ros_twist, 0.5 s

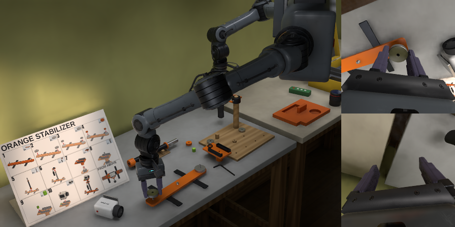R 395 -309 104, 0 0 -100, 0 100 0, 94. L 482 475 54, 0 0 -100, 86 51 0, 43. Base. Camera -32 1708 1049, 29 -84 -46, -95 -30 -6

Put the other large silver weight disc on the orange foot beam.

right_twist: {linear: {x: 0.000, y: 0.000, z: 0.000}, angular: {x: 0.00, y: 0.00, z: 0.00}}
right_gripper: {position: 0.094}
left_twist: {linear: {x: 0.000, y: 0.000, z: -0.044}, angular: {x: 0.00, y: 0.00, z: 0.00}}
left_gripper: {position: 0.033}
cmd_vel: {linear: {x: 0.000, y: 0.000}, angular: {z: 0.000}}
